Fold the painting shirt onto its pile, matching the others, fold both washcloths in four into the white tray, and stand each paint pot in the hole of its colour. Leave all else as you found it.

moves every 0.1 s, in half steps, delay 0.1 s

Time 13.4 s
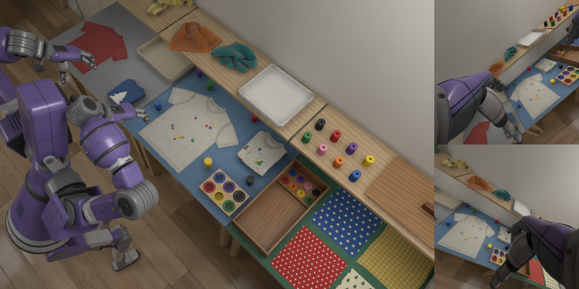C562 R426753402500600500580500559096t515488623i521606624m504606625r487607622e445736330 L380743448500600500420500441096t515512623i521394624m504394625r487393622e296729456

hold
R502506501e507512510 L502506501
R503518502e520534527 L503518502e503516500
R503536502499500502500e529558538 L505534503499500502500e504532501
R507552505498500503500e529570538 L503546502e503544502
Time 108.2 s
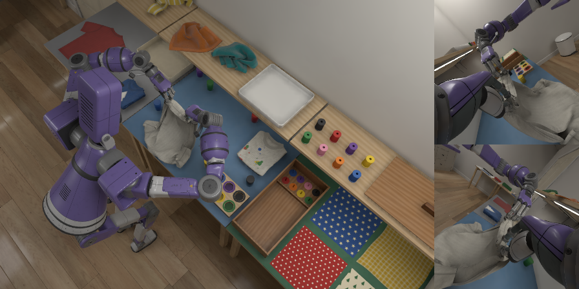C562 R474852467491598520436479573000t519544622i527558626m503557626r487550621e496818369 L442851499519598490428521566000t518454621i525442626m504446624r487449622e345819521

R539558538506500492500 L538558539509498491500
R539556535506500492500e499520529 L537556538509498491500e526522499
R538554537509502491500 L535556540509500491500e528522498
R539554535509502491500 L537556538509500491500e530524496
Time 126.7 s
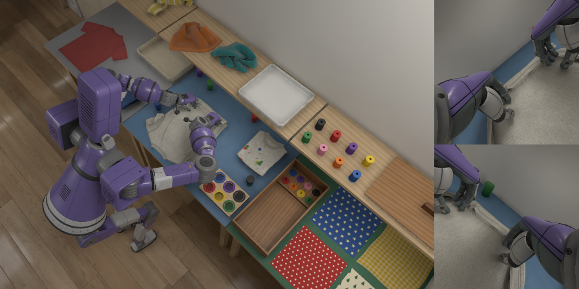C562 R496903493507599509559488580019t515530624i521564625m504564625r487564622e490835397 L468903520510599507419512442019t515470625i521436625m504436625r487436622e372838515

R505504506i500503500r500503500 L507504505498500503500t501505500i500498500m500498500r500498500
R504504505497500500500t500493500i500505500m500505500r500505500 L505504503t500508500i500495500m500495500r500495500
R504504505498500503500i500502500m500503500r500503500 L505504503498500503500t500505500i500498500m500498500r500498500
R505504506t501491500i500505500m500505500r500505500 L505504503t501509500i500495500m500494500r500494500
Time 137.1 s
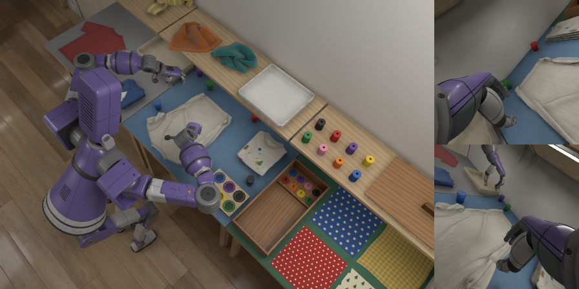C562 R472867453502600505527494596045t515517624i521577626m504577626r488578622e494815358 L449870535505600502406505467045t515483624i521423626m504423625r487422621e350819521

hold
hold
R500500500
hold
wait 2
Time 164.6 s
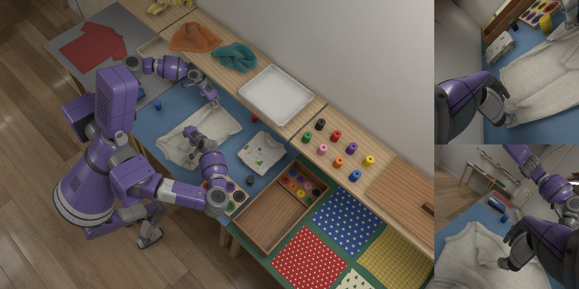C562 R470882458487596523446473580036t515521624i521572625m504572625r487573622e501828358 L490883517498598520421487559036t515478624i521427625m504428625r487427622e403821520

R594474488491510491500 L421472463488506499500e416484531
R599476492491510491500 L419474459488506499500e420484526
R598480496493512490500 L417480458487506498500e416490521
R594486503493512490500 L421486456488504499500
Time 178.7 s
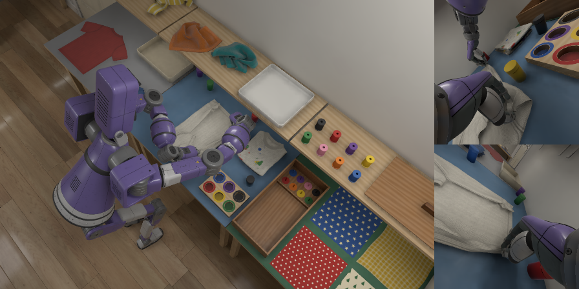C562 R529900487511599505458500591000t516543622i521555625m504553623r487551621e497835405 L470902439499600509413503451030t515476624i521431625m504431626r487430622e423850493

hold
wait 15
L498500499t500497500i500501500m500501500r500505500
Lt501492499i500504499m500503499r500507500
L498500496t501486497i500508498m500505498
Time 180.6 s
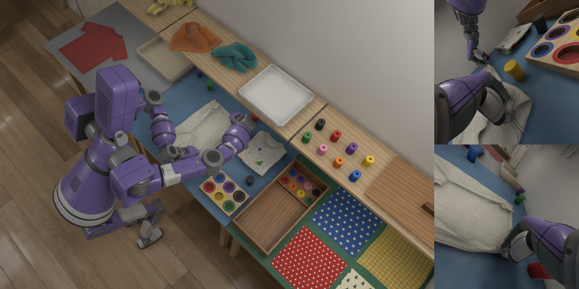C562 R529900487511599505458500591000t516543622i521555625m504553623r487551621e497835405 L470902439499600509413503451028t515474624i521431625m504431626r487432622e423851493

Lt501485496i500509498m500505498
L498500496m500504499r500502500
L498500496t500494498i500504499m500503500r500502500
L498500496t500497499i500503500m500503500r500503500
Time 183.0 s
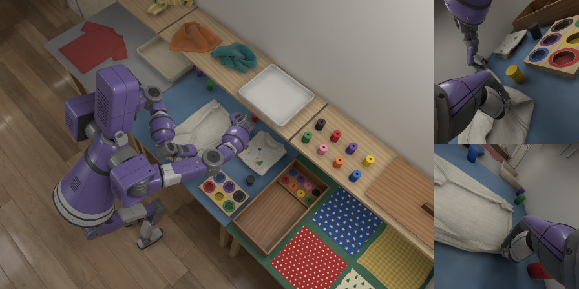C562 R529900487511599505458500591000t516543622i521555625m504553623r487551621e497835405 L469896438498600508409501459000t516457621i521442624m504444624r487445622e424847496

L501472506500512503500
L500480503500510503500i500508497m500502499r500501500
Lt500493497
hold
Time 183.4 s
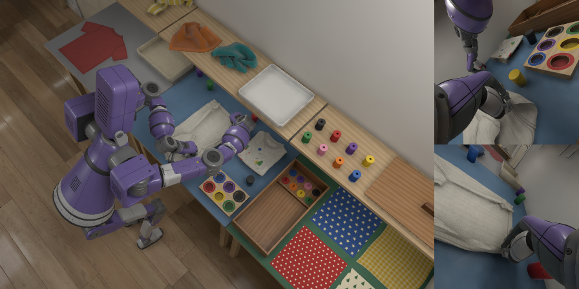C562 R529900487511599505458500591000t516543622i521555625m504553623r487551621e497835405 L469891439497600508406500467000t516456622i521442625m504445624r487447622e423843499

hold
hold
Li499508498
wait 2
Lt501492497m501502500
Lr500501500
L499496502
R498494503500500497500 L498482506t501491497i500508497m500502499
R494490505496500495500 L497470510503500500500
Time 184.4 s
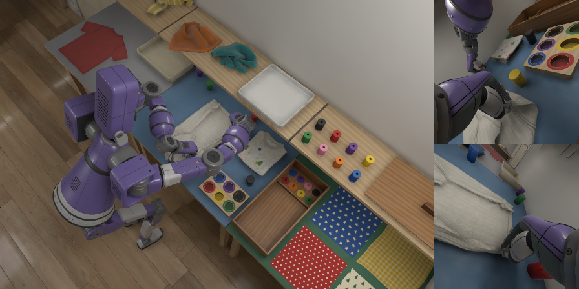C562 R529900487511599505458500591000t516543622i521555625m504553623r487551621e497835405 L469891439497600508406500466000t516457622i521443625m505446624r487448622e423843499

R490484510495500494500 L493464520
R487484515495500494500 L487464528503498502500m500502499e492472521
R483482520493500493500 L479472539503494502500e484474530
R482484522491500491500 L473482545506494502500
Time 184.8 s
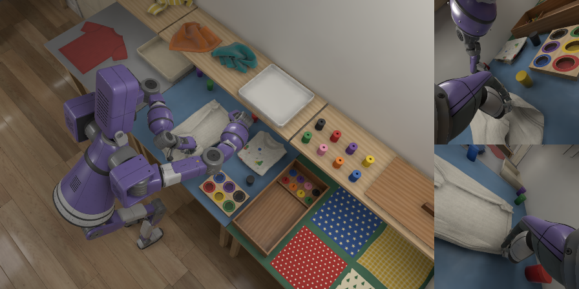C562 R527897489515599502459504591000t516543622i521555625m504553623r487551621e497832405 L468884443497599509406500466000t516457622i521443625m504446624r487448622e422839502

R479488522491498491500 L470490550506494502500e472478536
R482492522491498491500 L467494550503494502500e471464538
R479498522493500493500 L467502550503492502500e467470536
R483502520492500494500 L468512548505492503500e466490530
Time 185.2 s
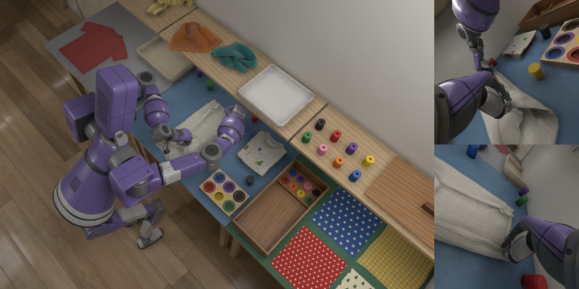C562 R523895493521598497458512590000t516543622i521555625m504553623r487551621e496829410 L462881453495599512408500462000t516457622i521443625m504446624r487448622e416833509

R483504520493500495500 L470518545505492503500e464502526
R483508520493500495500 L468524546505494503500e461508524
R483506520493500495500 L469526544506494502500e461506524
R483508517493500495500 L468528541506494502500e463508521
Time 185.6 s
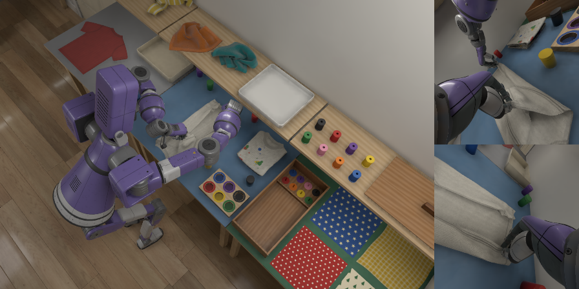C562 R520895497524597492459518590000t516543622i521555625m504553623r487551621e493828415 L455885463492599515410500457000t516457622i522443625m504446624r487448622e409833515

R488510516495500494500 L472530539505494503500e464508519
R488514516495500494500 L473534537505494503500e466508517
R487514515493498495500 L474536536505494503500
R488514513495500497500 L474538533
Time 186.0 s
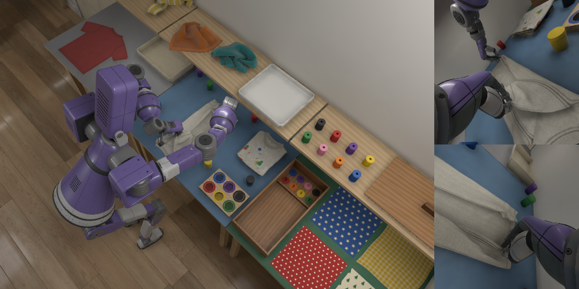C562 R517898501528595488460523589000t516543622i521555625m504553623r487551621e490828420 L449891471490598518412500453000t516457622i522443625m504446624r487448622e401834519

R492514511495500497500 L480532525503496502500
R494512508 L486526517
L493514510503498500500
hold
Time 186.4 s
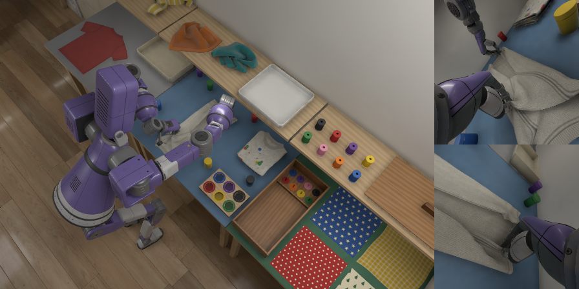C562 R515900503530594484460527588000t516543622i521555625m504553623r487551621e486830425 L445897477488597520413499451000t516457622i522443625m504446624r487448622e396837521

R500500500
hold
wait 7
R499500502t501509497i499493497m500499500r500501500
Rt500501499i500499499m500504501r500506501 Lt500499499i499502498m500497500r500495500
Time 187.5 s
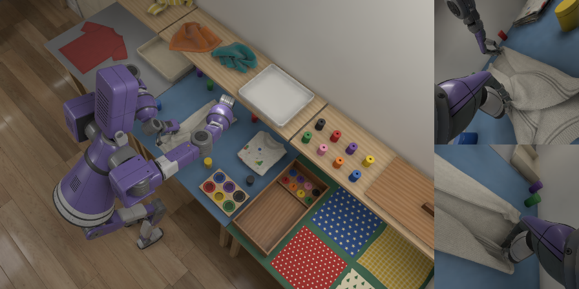C562 R515900503530594485460527588000t516543622i521555625m504553623r487551621e486830425 L445898477488597521413500450000t516457622i522443625m504446624r487448622e395837521

R498500503t500490502i500507500m500511502r500508500 Lt500510501i499494500m500491501r500489500
R499500504t499483502i500511500m500514501r500512500 Lt499517502i500490500m500488501r500484500
R499496504t500483502i500511500m500511501r501508499 L500496500t500518502i500489501m500490501r500489500
R499492504t500490501r500509500 L500492500t500510502i500494501r500494500
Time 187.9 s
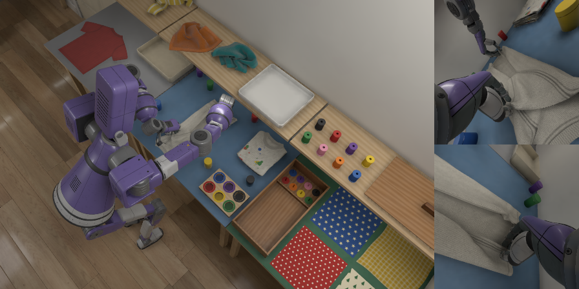C562 R515900504530594484460527587021t515530624i521565625m504566625r487562621e485830426 L445898477488597521413500450021t515471624i521434625m504435625r487434622e395837521

R497488505r500506500 L500490500
R497490505 L500490500
R498490503 L500490500t500499500
R500492503 L502490501
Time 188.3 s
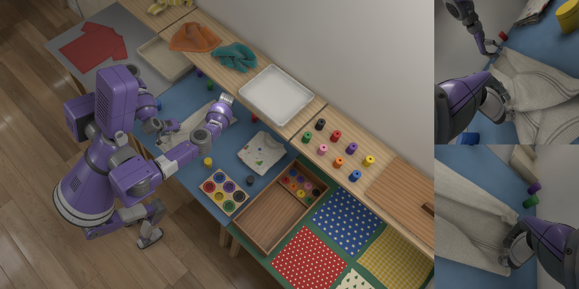C562 R515898505530594485460527588027t515526624i521568625m504568625r487568621e485829426 L445896477488597521413500451027t515474625i521432626m504433625r487432622e395836522

R499494502
R499498502 L500498500
hold
hold
hold
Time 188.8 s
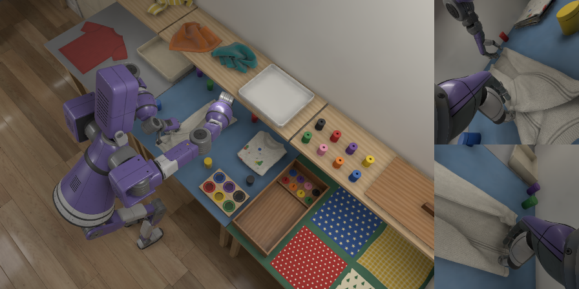C562 R515897505530594485460527588027t515526624i521568625m504568625r487568621e485829427 L445895477488597521413500450026t515474625i521432626m504433625r487432622e395836522

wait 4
R504494498502506501500t500498500i500502500m500502500r500503500 L510494514498500499500t500501500i500499500m500499500r500498500
R508488496505514503500t500493500i500507500m500507500r500507500 L519488528496502499500t500507500i500493500m500493500r500493500
R513482492507522507500 L529482545492504497500e463466521
R516480492510528510500t500495500 L537478556492504494500e459462520
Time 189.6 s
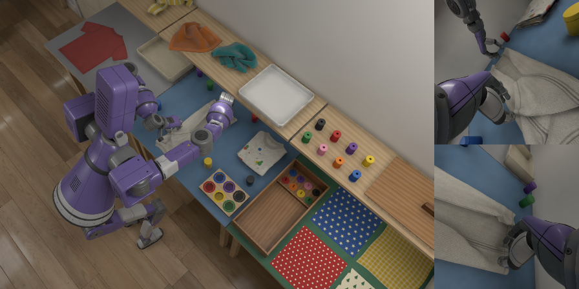C562 R516895504526595485467524591037t515521624i521573625m504573625r487574621e488827424 L448893482489598518412499452036t515479625i521427626m504428625r487427622e391832524

R517482493510530510500 L541478559492504494500
R516484494510532510500e519482474 L546482560492504494500
R513492495511532508500 L547490555492502494500
R513494495511532505500 L549492555493502495500
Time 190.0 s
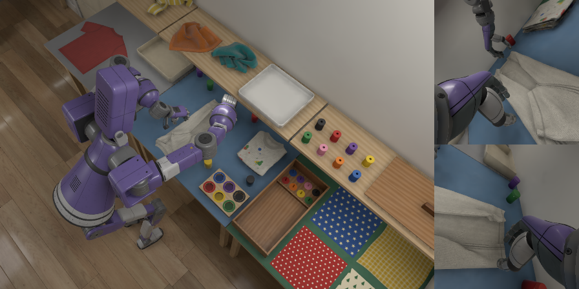C562 R519892503517598487487515598040t515519624i521575625m504575625r487575621e492824418 L457890494493599513411500454040t515481625i521425626m504426625r487425622e384827527

R512498494511532505500 L552494554496502495500
R511496495509532504500 L552496552498502496500e508490499
R511498495509532504500 L553498550496502495500e511492498
R511498495509532504500 L554498551e514494498
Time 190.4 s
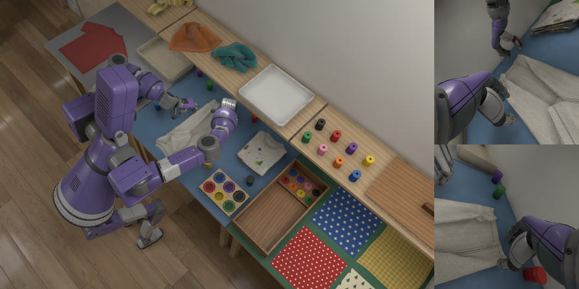C562 R521892502512599490507509599040t515519624i521575625m504575625r487575621e494823415 L467889503495599511411501455040t515481625i521425626m504426625r487425622e384826527

R511500498509532504500 L556498552496500495500e518500496
R511498498510534503500 L556498552497500493500e522500493
R510500500509534501500 L556500552e525500493
R510500500509532501500 L556500552498502496500e529502491
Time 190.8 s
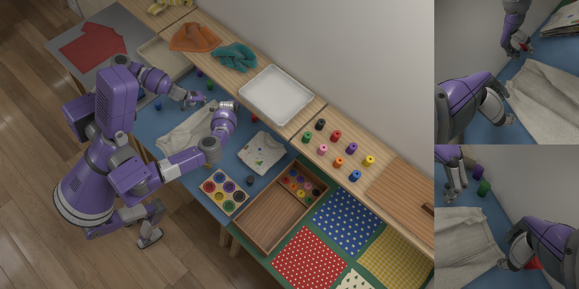C562 R523892502508600495530502595040t515519624i521575625m504575625r487575621e496820412 L479889514499600508411502455040t515481625i521425626m504426625r487425622e388825527

R509502501508530503500 L560504550498502496500e533502489
R510504500507532500500 L563510552
R510508503506532499500 L563518552501500496500
R511508505507530497500e491494516 L563524550
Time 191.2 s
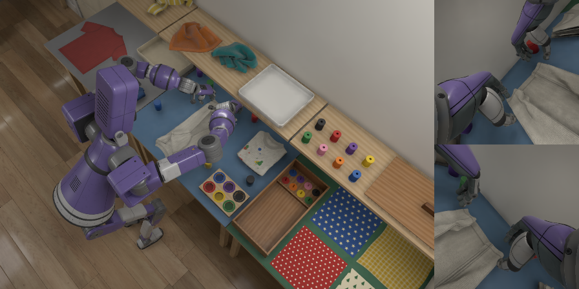C562 R525892502507600499550498587040t515519624i521575625m504575625r487575621e496818412 L491890524500600507410503456040t515481625i521425626m504426625r487425622e395826524

R509510504506526499500 L555524544
R508508503504520498500 L543518533500500497500
R504506501 L523512519
R502500501500504500500 L508504506
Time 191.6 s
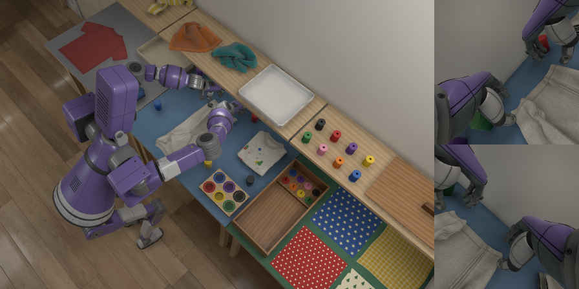C562 R526894503508600501563494577040t515519624i521575625m504575625r487575621e494818415 L502894532502600506410505456040t515481625i521425626m504426625r487425622e405829519

hold
R500500500
hold
hold
hold
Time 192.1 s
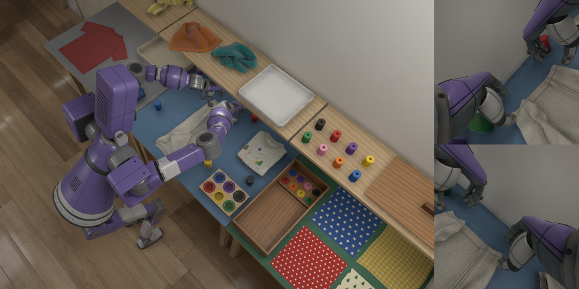C562 R527894503508600501564495577040t515519624i521575625m504575625r487575621e494818415 L502894532502600507410505456040t515481625i521425626m504426625r487425622e405830518

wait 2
R502506504499500502500 L501506498498498503500
R504514508497500505500 L502514497497498505500
R505524513491500509500e482540522 L505522496494498508500
R505528513490500510500 L505526496493498510500
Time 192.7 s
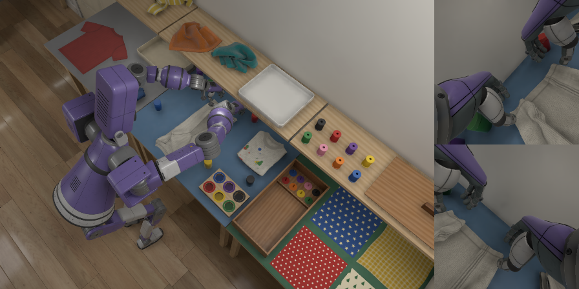C562 R527896504506600499564497577040t515519624i521575625m504575625r487575621e493819417 L502896532500600505411502455040t515481625i521425626m504426625r487425622e406830517

R504534508493498510500 L504530498493498510500
R502530504495498507500 L501530498494498508500
R502526501 L500526500
R502520501 L500520500
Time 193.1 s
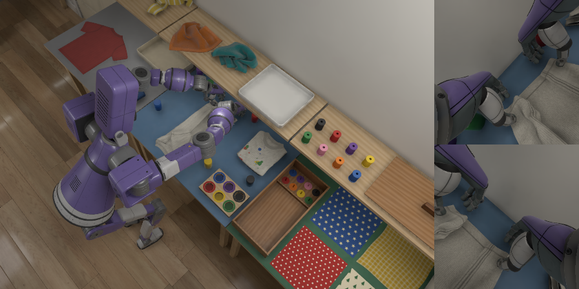C562 R528902505499600494563505577040t515519624i521575625m504575625r487575621e489828422 L502902531493600500411494454040t515481625i521425626m504426625r487425622e411833514

R500512500
L500504500
hold
R500502500 L500502500
hold
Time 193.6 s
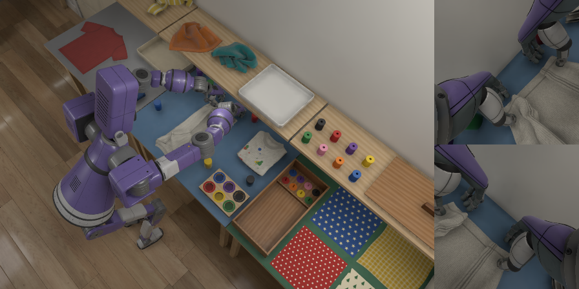C562 R528904505500600494563505577040t515519624i521575625m504575625r487575621e488830423 L502904531494600500411495454040t515481625i521426626m504426625r487425622e412834513

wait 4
R498504499t500501500r500497500 L498502499t500498500i500503500m500502500r500502500
R497504498t500506499i500499500m500499500r500495500 L497502498t500495500i500504500m500503500r500503500
R496502495t501511499i500496500m500497500 L494502498i500502500m500501500r500506500
R496502495t501510499i500495500 L494502498t500491498i500504499m500501499r500506500
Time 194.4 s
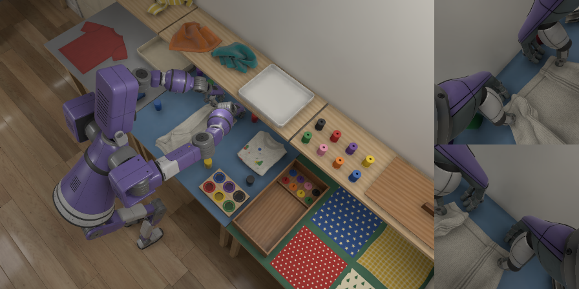C562 R527904505500600494563505577038t515522624i521575625m504574625r487571621e488830422 L502904531494600500411495454035t515478625i521428626m504428625r487428622e411834513

R496504495t501513497i500493499m500496499r500498500 L494502498t501487497i500507498m500503499r500505500
R498504496t501508498m500496499r500497500 L494502498
R496502495t501509498i500494499m500495499r500497500 L495502497t501489498i500507499m500504500
R496502495t501507499i500495500r500497500 L495500497t501492498i500505500m500503500r500502500e497492505
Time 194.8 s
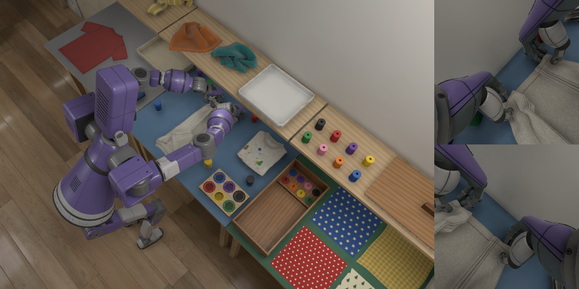C562 R526904504500600494563505577019t516534622i521567624m504569624r487568621e490829421 L501904530494600500412494454017t516465622i521435624m504431624r487433622e410834514

R496502495t500507499i500495500m500497500 L495500497t500493498i500505499m500504499r500502500
R495502497t500506499i500496500m500497500r500497500 L494500498t500495498i500504499m500504499r500503500
R496502495t500505499i500496499m500496500r500497500 L493500495t500496499i500504499r500503500
R495502494t500505499i500496499m500496500r500496500 L492500497m500502500
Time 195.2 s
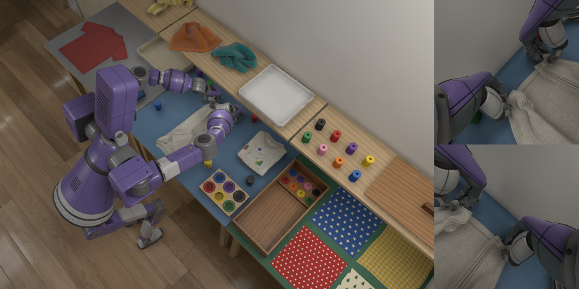C562 R525904503500600494563505577009t516540621i521563624m504565624r487565621e490828420 L499904530494600500411494454006t516458620i521439623m504435624r487436622e409833515

R496502495i500496499m500496500r500496500 Lm500502500r500502500
Rt500504499i500496499 Lt500498500i500503500r500502500
Rt500503499i500496499m500497499r500497500 Lm500502500r500502500
Rt500503499 Lt500497499m500502500r500502500
